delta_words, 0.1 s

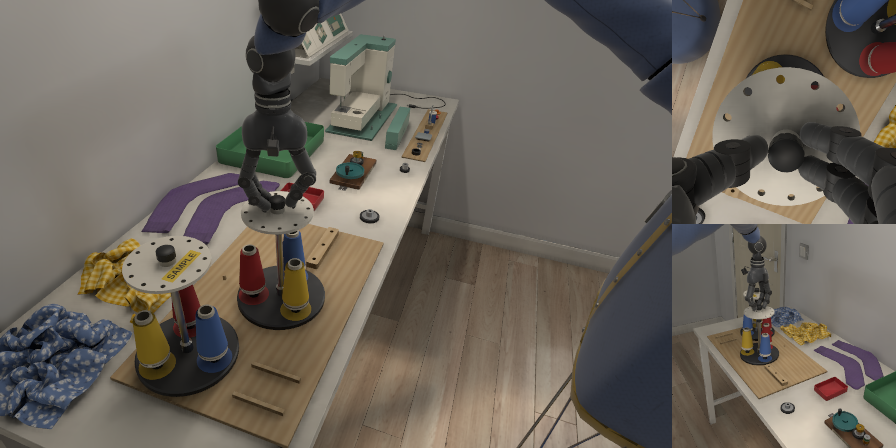R -93 480 747, 0 100 0, -100 0 -1, 25, tips 0 -25 176, 15 22 178, -15 23 178. Base. Camera 1503, 2 58 81, 100 -4 0

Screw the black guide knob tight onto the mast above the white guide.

R away 3 ccw 24 open 12t500494500i500506500m500506500 B500500500
